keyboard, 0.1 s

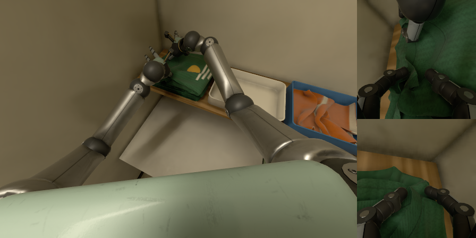R -48 422 717, -46 58 67, 45 -50 74, 24, tips 0 -23 145, 23 103 129, 0 19 147, -23 102 130. L -74 420 575, 7 53 85, 75 54 -39, 23, tips 0 22 145, 23 -103 129, 0 -19 146, -23 -99 132. Base. Head -6 59. Camera 1652, 0 86 52, 100 0 0

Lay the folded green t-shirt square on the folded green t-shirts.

R> d1 s1 x10 thumb 0 2 0 middle 0 -2 0 L> a2 f1 w1 x8 thumb 0 -1 0 middle 0 2 0
